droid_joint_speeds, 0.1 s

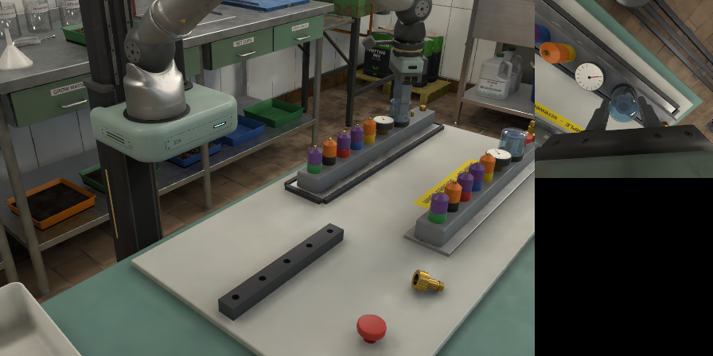R joints -7 47 45 84 -35 64 -165, 525 336 104, 0 0 -100, -69 72 0, 47. Torso joints 529. Camera 1079 -722 542, -59 65 -48, 74 68 0

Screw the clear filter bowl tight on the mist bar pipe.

[-0.18, -0.13, -0.34, 0.00, 0.29, -0.11, 1.39, 0.66, 0.000]
